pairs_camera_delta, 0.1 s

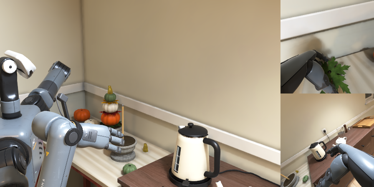R -119 132 1028, 0 26 97, 99 13 -4, 96, tips 17 -13 122, 29 106 123, 6 107 125, -18 107 121. L -580 176 2073, 27 78 57, 75 21 -63, 66, tips 16 11 122, 28 -99 125, 6 -44 66, -13 -41 58. Base. Camera 833, 1 -96 -29

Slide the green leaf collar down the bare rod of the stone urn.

R: position x=+1 y=+0 z=-1 thumb thumb_x=+0 thumb_y=+0 thumb_z=+0 | L: position x=+4 y=-22 z=-11 rotation rx=+0.0 ry=+1.9 rz=+0.6 grip=-15 thumb thumb_x=+1 thumb_y=-10 thumb_z=+3 index index_x=-1 index_y=+11 index_z=+2 middle middle_x=+0 middle_y=+0 middle_z=-2 ring ring_x=+0 ring_y=+0 ring_z=+0 | base forward=+0 left=+0 turn_left=+0.0
